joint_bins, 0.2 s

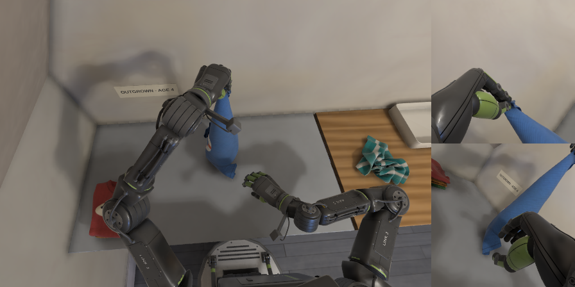R joints 92 41 -77 142 45 -69 69, 378 4 164, 32 29 -90, 69 58 43, 31, tips 15 24 124, 21 70 126, 4 70 126, -12 70 122, -28 73 109. L joints 118 30 -65 74 78 -66 22, 590 93 476, 50 -26 -83, -73 39 -56, 0, tips 15 -38 125, 22 -50 126, 7 -48 126, -13 -47 122, -27 -49 109. Torso joints 262. Base. Camera 181 147 920, 46 -3 -89, -6 -100 0

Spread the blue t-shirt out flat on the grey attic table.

128 128 128 128 128 128 128 82 128 128 128 128 128 128 128 128 128 128 128 128 128 128 128 128 128 128 128 128 128 128 0 128 128 128 128 128 128 128 128 128 128 128 128 128 128 128 128 128 128 128
